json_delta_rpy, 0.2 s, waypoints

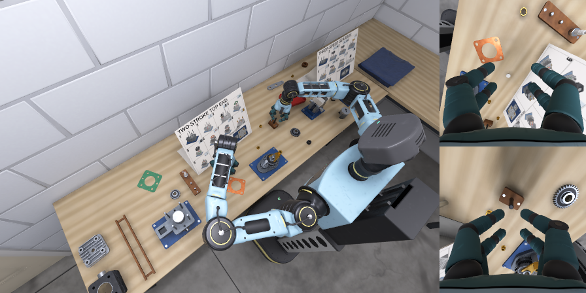R 484 -189 112, 0 0 -100, -87 -49 0, 23, tips 19 -20 131, 19 19 131, -19 20 131, -19 -20 131. L 409 274 181, 0 0 -100, 87 49 0, 54, tips 18 36 131, 19 -35 131, -19 -35 130, -19 35 130. Base. Camera 159 538 1068, 34 -31 -88, -61 -79 4

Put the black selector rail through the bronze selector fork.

{"right": {"position": {"x": -0.7, "y": -1.5, "z": -2.5}, "rotation": {"roll": 0.0, "pitch": 0.1, "yaw": 7.3}, "thumb": {"thumb_x": 0.0, "thumb_y": -0.2, "thumb_z": 0.0}, "index": {"index_x": 0.0, "index_y": 0.3, "index_z": 0.1}, "middle": {"middle_x": 0.0, "middle_y": 0.4, "middle_z": 0.1}, "ring": {"ring_x": 0.0, "ring_y": 0.1, "ring_z": -0.4}}, "left": {"thumb": {"thumb_x": 0.0, "thumb_y": 0.2, "thumb_z": 0.0}, "index": {"index_x": 0.0, "index_y": -0.4, "index_z": -0.2}, "middle": {"middle_x": 0.0, "middle_y": 0.1, "middle_z": 0.1}, "ring": {"ring_x": 0.0, "ring_y": 0.4, "ring_z": 0.0}}, "base": {"forward": 0.0, "left": -0.1, "turn_left": 0.0}}
